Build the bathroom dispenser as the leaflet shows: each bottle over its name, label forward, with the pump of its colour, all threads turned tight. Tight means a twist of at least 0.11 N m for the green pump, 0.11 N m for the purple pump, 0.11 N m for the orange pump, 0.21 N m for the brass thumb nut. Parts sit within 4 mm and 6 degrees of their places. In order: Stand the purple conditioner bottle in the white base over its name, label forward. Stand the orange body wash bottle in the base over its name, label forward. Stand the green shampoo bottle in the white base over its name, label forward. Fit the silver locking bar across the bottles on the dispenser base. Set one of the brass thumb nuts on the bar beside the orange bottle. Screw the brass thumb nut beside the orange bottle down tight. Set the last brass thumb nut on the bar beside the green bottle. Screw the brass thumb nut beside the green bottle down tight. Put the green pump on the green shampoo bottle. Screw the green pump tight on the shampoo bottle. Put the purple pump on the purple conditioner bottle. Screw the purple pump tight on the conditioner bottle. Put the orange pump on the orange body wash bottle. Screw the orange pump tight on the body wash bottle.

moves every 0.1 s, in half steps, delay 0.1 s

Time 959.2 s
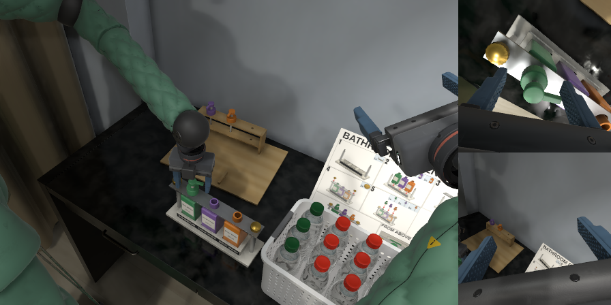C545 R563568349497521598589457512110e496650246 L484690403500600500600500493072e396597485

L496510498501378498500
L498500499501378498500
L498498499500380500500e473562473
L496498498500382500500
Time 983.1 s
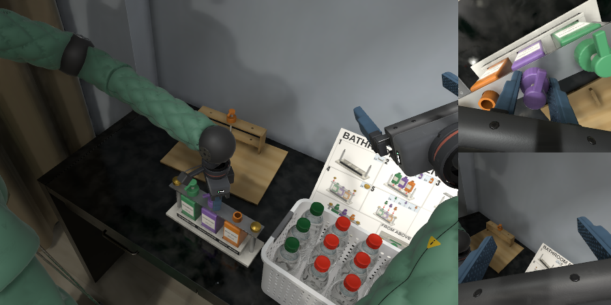C545 R563568349497521598589457512110e496650246 L499692393500600499485501599034e398623467

L497498501502618501500
L497498501500618500500
L497498501500620500500e540438513
L497498501501618498500
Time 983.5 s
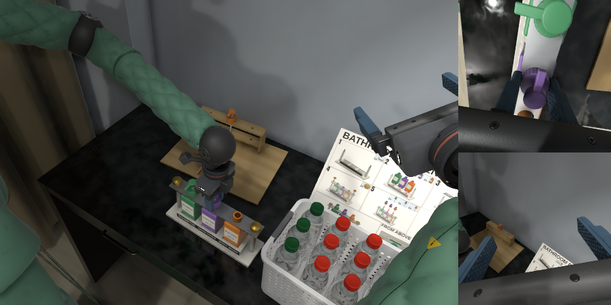C545 R563568349497521598589457512110e496650246 L499692393499600500566501575034e405611472

L497498501501616498500
L496498500500616500500e537444505
L497498501500618500500
L497498501500620500500
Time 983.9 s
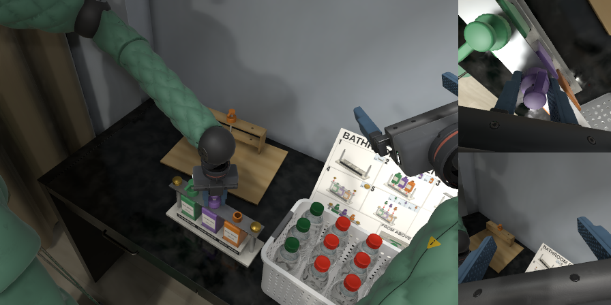C545 R563568349497521598589457512110e496650246 L499692393500600500600500500034e411598475

L497498501500616500500
L498498499501618498500e536450494
L498498499501618498500
L498498499500620500500
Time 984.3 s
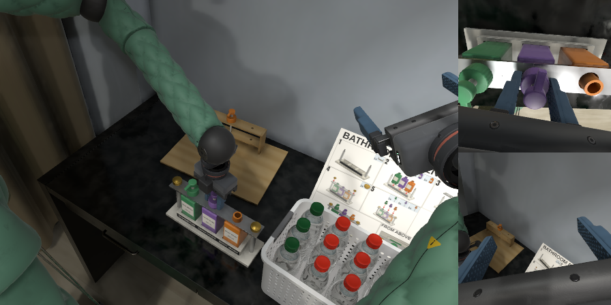C545 R563568349497521598589457512110e496650246 L499692393500600500565500424034e417587476

L498498499500616500500
L498498499500604500500e526466490
L498498499498586499500
L498498499498548499500
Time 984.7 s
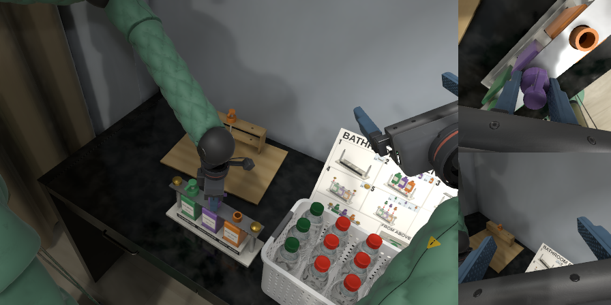C545 R563568349497521598589457512110e496650246 L499692393500600500488500401034e423578475

L496498498500518500500
hold
hold
L498496499498500499538
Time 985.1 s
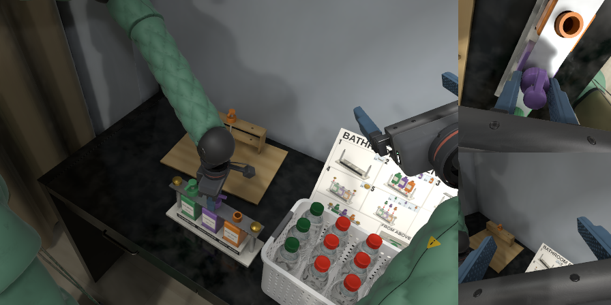C545 R563568349497521598589457512110e496650246 L499692393500600500467500406034e424576474

hold
hold
hold
hold
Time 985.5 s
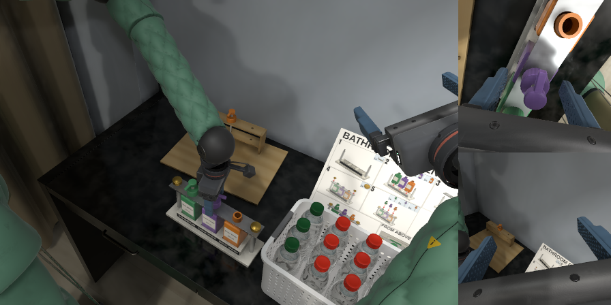C545 R563568349497521598589457512110e496650246 L499692393500600500467500406073e424576474

hold
L496498500500494500500
L496498500500466500500e500514496
L498498499500434500500
